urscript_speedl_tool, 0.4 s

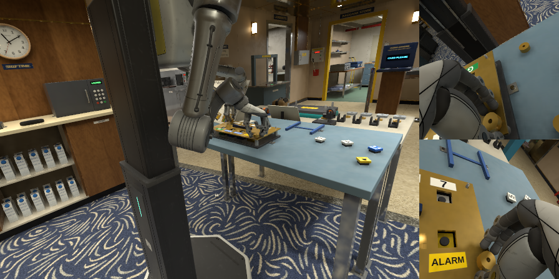R 179 283 838, 1 100 0, 99 -1 11, 31, tips 15 27 134, 26 74 135, 7 75 135, -11 43 71. L 100 281 1162, 0 100 -1, 57 1 82, 31, tips 15 -27 134, 26 -74 136, 6 -74 135, -11 -43 71. Base. Camera 1196, -3 33 94, 100 9 0

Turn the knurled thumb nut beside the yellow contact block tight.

speedl(in_tool([-0.003, 0.001, 0.003, 0.01, 0.01, -1.95]), a=5) # right
rq_move(179) # right
set_thumb([0.000, 0.000, 0.000]) # right
set_index([0.000, 0.000, 0.000]) # right
set_middle([0.000, 0.000, 0.000]) # right
set_ring([0.000, 0.000, 0.000]) # right
speedl(in_tool([-0.002, 0.000, 0.000, -0.02, 0.00, -1.96]), a=5) # left
rq_move(178) # left
set_thumb([0.000, 0.000, 0.000]) # left
set_index([0.000, 0.000, 0.000]) # left
set_middle([0.000, 0.000, 0.000]) # left
set_ring([0.000, 0.000, 0.000]) # left
set_base([0.000, 0.000, 0.000])
